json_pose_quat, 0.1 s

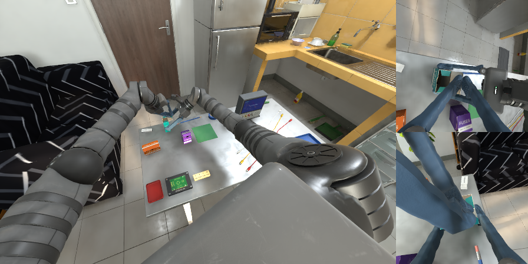R 667 -224 38, 21 74 -64, 96 -28 0, 51. L 662 -249 110, 21 -49 -85, -25 -86 44, 0. Camera 84 -44 624, 55 -38 -75, -57 -82 0
{"right": {"position": [0.667, -0.224, 0.038], "rotation": [0.254, -0.725, -0.544, -0.338], "gripper": 0.051}, "left": {"position": [0.662, -0.249, 0.110], "rotation": [0.243, 0.956, -0.097, 0.134], "gripper": 0.000}}

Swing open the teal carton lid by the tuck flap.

{"right": {"position": [0.667, -0.224, 0.037], "rotation": [0.254, -0.725, -0.544, -0.337], "gripper": 0.047}, "left": {"position": [0.663, -0.249, 0.110], "rotation": [0.243, 0.956, -0.098, 0.135]}}
